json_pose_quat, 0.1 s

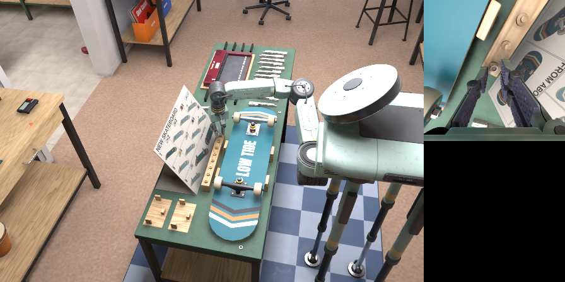R 658 -255 77, 1 -2 -100, 88 48 0, 21. Base. Camera 317 970 1346, 21 -66 -72, -97 -23 -7
{"arm": {"position": [0.658, -0.255, 0.077], "rotation": [0.011, 0.510, 0.860, -0.005], "gripper": 0.021}, "base": [0.000, 0.000, 0.000]}

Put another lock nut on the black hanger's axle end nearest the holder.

{"arm": {"position": [0.657, -0.253, 0.078], "rotation": [0.072, 0.504, 0.860, -0.041]}}
